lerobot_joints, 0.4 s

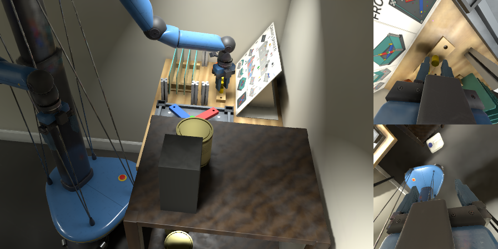R joints 0 -39 142 0 -95 0, 232 -215 190, 14 0 -99, 0 -100 0, 94. L joints 38 24 57 0 -81 -71, 462 516 55, 0 0 -100, -54 -84 0, 31. Torso joints 818. Base. Camera 1025 -688 1043, -39 62 -69, 84 55 2
{"right_j1.pos": -0.2, "right_j2.pos": -38.6, "right_j3.pos": 141.5, "right_j4.pos": -0.1, "right_j5.pos": -94.6, "right_j6.pos": 0.0, "right_grip.pos": 100, "left_j1.pos": 38.1, "left_j2.pos": 23.6, "left_j3.pos": 57.3, "left_j4.pos": -0.1, "left_j5.pos": -81.0, "left_j6.pos": -70.9, "left_grip.pos": 33, "t1.pos": 818.4, "forward.pos": 0.0, "left.pos": 0.0, "turn_left.pos": 0.0}

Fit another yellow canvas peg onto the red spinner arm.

{"right_j1.pos": -0.1, "right_j2.pos": -38.7, "right_j3.pos": 141.5, "right_j4.pos": -0.1, "right_j5.pos": -94.6, "right_j6.pos": 0.0, "right_grip.pos": 100, "left_j1.pos": 38.1, "left_j2.pos": 24.9, "left_j3.pos": 51.5, "left_j4.pos": -0.2, "left_j5.pos": -76.6, "left_j6.pos": -70.8, "left_grip.pos": 33, "t1.pos": 818.4, "forward.pos": -0.1, "left.pos": 0.0, "turn_left.pos": 0.0}
